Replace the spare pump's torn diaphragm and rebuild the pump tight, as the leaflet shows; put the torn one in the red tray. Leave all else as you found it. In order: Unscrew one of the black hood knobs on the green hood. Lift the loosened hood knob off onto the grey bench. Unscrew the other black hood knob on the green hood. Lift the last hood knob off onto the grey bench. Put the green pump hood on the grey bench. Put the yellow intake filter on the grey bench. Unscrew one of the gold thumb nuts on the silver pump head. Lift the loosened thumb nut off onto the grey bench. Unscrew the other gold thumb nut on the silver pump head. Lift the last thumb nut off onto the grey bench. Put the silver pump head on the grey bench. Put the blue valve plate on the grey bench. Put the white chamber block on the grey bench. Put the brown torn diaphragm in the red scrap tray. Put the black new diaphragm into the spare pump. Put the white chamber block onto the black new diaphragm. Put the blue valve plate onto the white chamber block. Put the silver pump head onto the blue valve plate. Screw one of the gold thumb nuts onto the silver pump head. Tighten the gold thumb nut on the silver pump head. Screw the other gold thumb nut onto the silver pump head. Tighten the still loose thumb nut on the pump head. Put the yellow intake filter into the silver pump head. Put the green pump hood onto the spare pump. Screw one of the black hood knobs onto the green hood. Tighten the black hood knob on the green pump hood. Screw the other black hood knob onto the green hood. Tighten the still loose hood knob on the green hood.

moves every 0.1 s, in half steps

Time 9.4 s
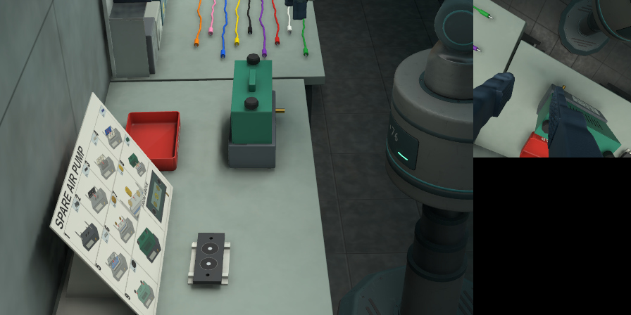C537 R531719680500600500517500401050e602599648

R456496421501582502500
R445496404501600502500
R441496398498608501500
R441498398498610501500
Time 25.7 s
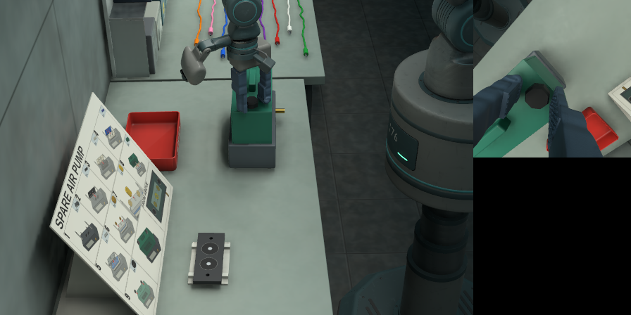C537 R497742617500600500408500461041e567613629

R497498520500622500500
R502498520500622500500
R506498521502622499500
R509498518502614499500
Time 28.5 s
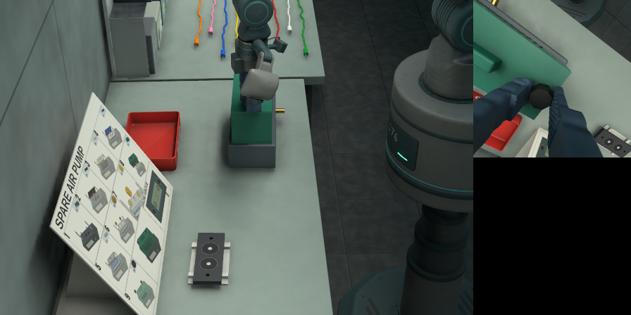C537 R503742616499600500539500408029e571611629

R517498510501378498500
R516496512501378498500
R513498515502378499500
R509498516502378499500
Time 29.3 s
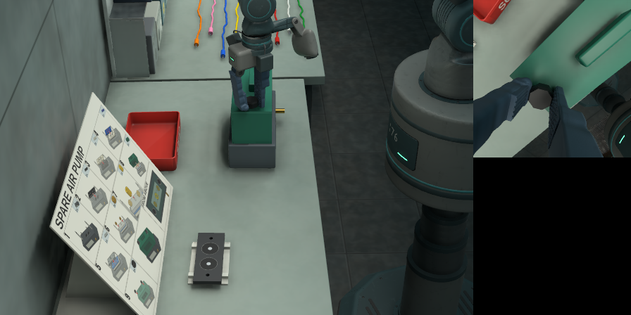C537 R505742621500600499583500556029e572610631

R491498513502378501500
R490496509502386501500
R492496507502400501500
R493498504501428502500
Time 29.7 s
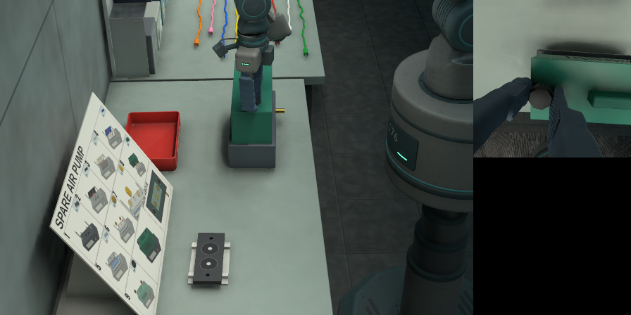C537 R502742623500600500520500598029e571611632

R498498501501466502500
hold
R502498499500500500500
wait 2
R502498501500500500512
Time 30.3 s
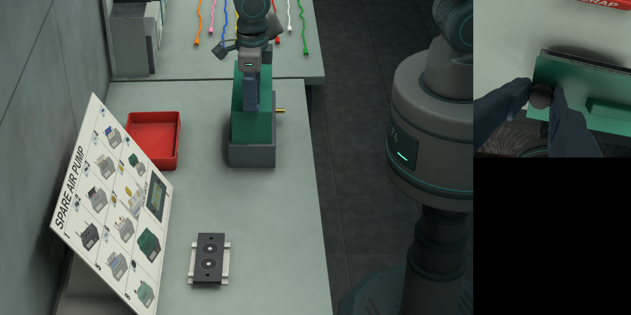C537 R502742623500600500511500599029e570611632

hold
hold
hold
R504496501500518500500
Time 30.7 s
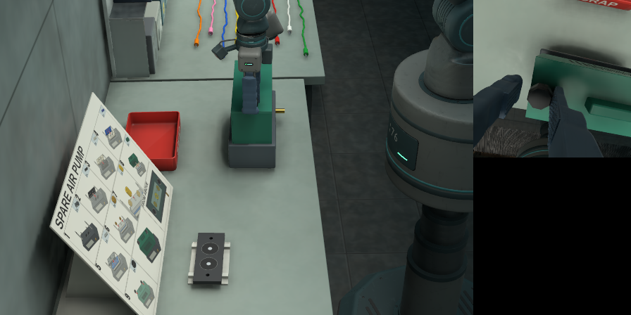C537 R502742623500600500511500599041e570611632

R511496503500550500500
R518498503500582500500
R520498496502606499500
R518498489502618499500
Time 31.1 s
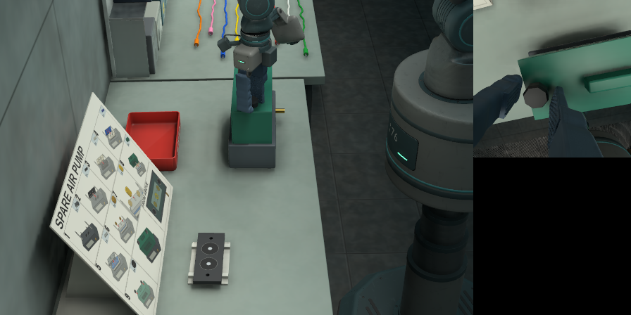C537 R505742623500600500560500580041e572610632

R513498482500622500500
R511498480500624500500
R506498479500624500500
R502498479500624500500
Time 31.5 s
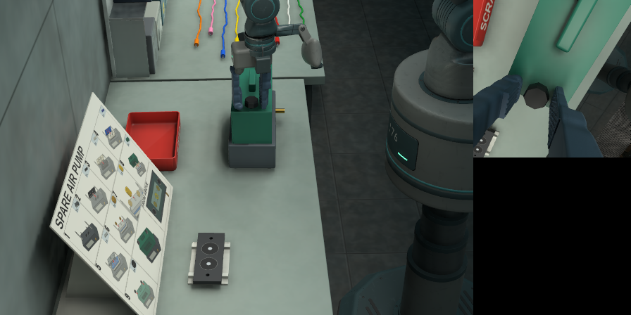C537 R506742620500600501599500515041e573610630

R498498480500622500500
R493498483498622501500
R489498484498624501500
R486498487500624500500
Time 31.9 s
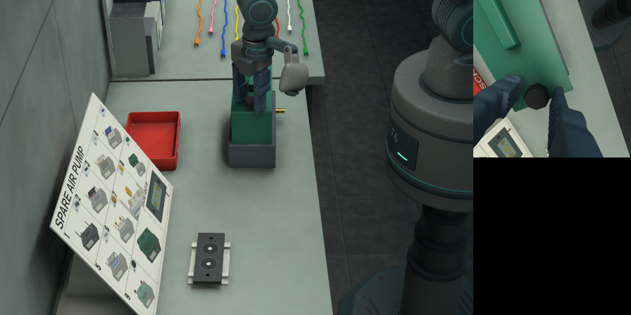C537 R505742616500600500566500425041e572611629

R485498490500622500500
R482498495501622502500
R481498499501624502500
R483498505501624502500
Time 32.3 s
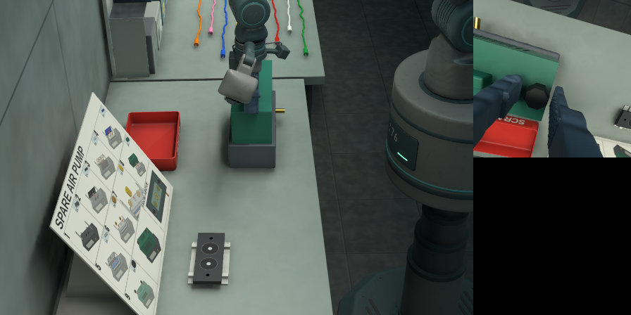C537 R501742614500600500484500401041e569612628

R484498509501622502500
R486496515501622502500
R488498516500622500500
R493498519501624502500
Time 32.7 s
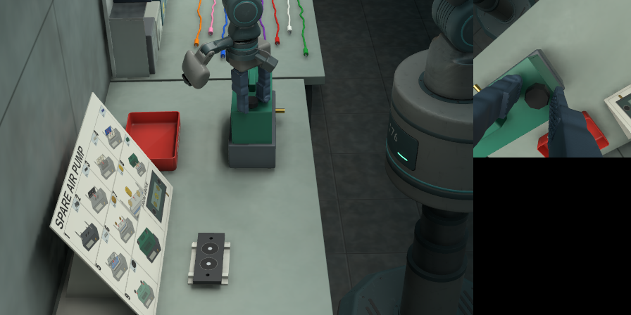C537 R497742617500600500413500450041e567613629

R497498520501624502500
R504496520501622502500
R506498521500622500500
R509498518500614500500
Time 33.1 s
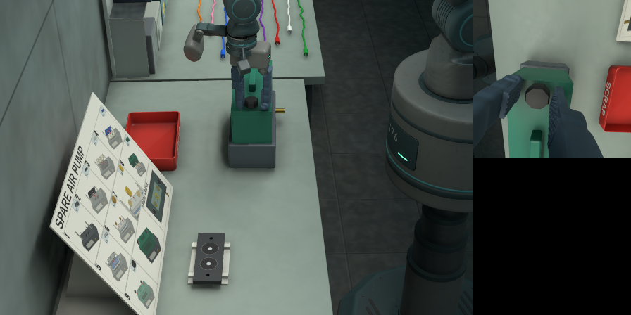C537 R497742621500600500407500536041e567613631

R510498514500598500500
R512498507502570499500
R512498499502534499500
R508498493500508500460
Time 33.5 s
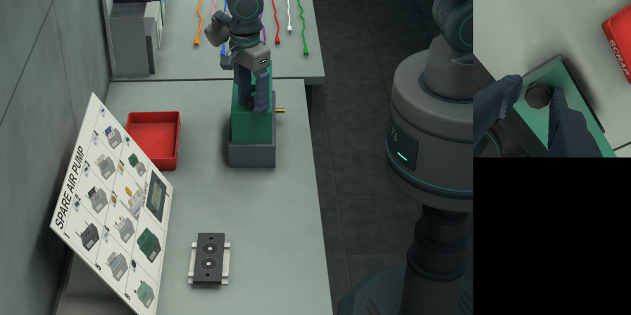C537 R499742623500600500437500578041e568612632

hold
hold
hold
hold
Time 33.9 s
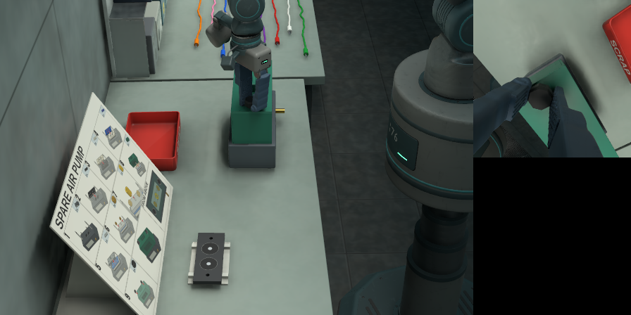C537 R499742622500600500437500577029e568612632

hold
R499496498500482500500
R496496495500450500500
R495496491500418500500
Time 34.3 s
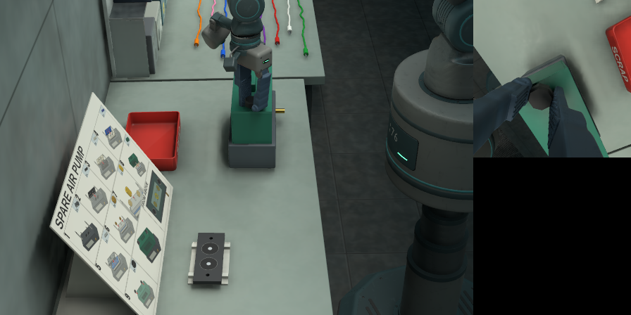C537 R499742622500600500425500566029e568613631

R496496487500394500500
R497496484500382500500
R501496483500378500500
R506496484500378500500
